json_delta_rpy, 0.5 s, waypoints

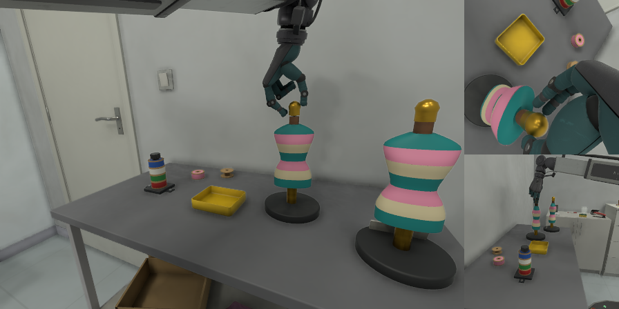R 671 -221 1074, 18 -44 -88, 6 90 -44, 35, tips 15 22 122, 24 72 123, 6 72 123, -8 31 78, -18 32 70. Base. Camera 140 -317 1094, 87 43 -25, 43 -90 -4

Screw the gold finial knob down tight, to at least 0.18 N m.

{"arm": {"position": {"x": -3.2, "y": -2.9, "z": -0.4}, "rotation": {"roll": 0.1, "pitch": 0.1, "yaw": 50.6}, "thumb": {"thumb_x": -0.1, "thumb_y": 0.1, "thumb_z": 0.0}, "index": {"index_x": 0.0, "index_y": 0.1, "index_z": 0.0}, "middle": {"middle_x": 0.0, "middle_y": -0.1, "middle_z": 0.0}, "ring": {"ring_x": 0.0, "ring_y": -0.1, "ring_z": -0.4}, "little": {"little_x": 0.1, "little_y": 0.0, "little_z": 0.0}}, "base": {"forward": 0.2, "left": -0.1, "turn_left": 0.0}}
